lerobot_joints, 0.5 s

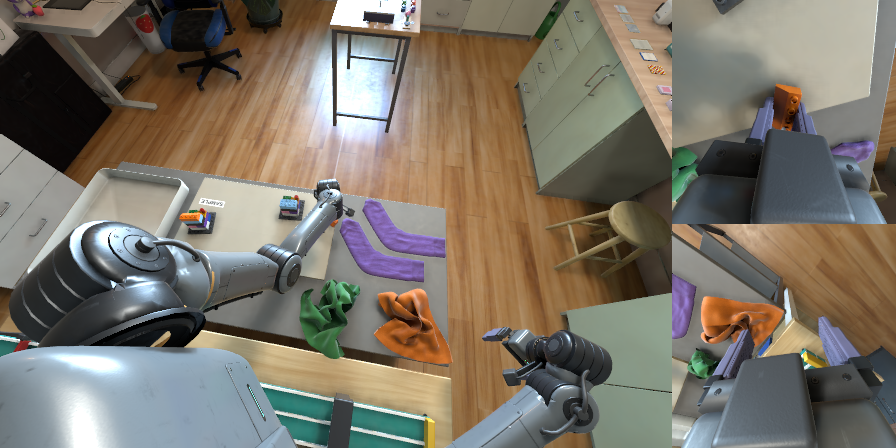R joints 20 -7 8 87 -31 -108 25, 531 -210 234, 0 0 -100, 0 -100 0, 94. L joints 21 1 32 55 32 -71 42, 459 447 31, 0 0 -100, 97 23 0, 30. Torso joints 598. Base. Head 53 64. Camera 197 50 950, 26 35 -90, 80 -60 0
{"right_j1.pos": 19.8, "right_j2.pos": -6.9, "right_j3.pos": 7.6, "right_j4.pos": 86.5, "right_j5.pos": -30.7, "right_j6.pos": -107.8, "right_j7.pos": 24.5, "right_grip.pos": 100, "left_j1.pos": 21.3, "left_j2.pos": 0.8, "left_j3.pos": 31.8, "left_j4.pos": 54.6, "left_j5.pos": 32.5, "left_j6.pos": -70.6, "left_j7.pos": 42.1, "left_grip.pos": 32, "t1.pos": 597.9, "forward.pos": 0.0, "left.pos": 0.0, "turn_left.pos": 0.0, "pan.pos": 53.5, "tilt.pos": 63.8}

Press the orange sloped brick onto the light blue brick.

{"right_j1.pos": 19.8, "right_j2.pos": -6.9, "right_j3.pos": 7.6, "right_j4.pos": 86.5, "right_j5.pos": -30.7, "right_j6.pos": -107.8, "right_j7.pos": 24.5, "right_grip.pos": 100, "left_j1.pos": 16.0, "left_j2.pos": 2.6, "left_j3.pos": 26.0, "left_j4.pos": 65.4, "left_j5.pos": 27.6, "left_j6.pos": -79.7, "left_j7.pos": 30.1, "left_grip.pos": 18, "t1.pos": 597.9, "forward.pos": -0.1, "left.pos": 0.0, "turn_left.pos": 0.0, "pan.pos": 53.5, "tilt.pos": 63.8}
